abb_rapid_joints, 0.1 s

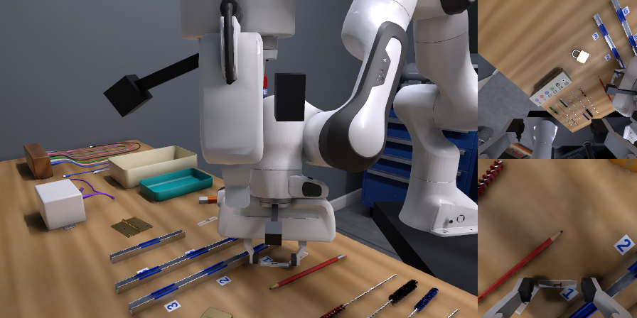R joints 39 23 1 122 23 26 114, 520 35 22, 2 26 -97, 100 -8 0, 57. L joints 6 -7 4 121 1 67 10, 566 269 263, 0 0 -100, 0 -100 0, 80. Camera 552 550 358, 5 -96 -29, -100 -5 -2
T_ROB_R: MoveAbsJ [38.9,23.2,1.2,122.0,23.5,26.2,114.4], vmax, fine, tool0;
T_ROB_R: g_MoveTo 57.0;
T_ROB_L: MoveAbsJ [5.9,-7.5,4.2,120.9,0.6,66.6,9.8], vmax, fine, tool0;
T_ROB_L: g_MoveTo 80.0;

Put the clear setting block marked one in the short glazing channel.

T_ROB_R: MoveAbsJ [38.8,23.8,1.3,122.0,23.7,25.5,114.2], vmax, fine, tool0;
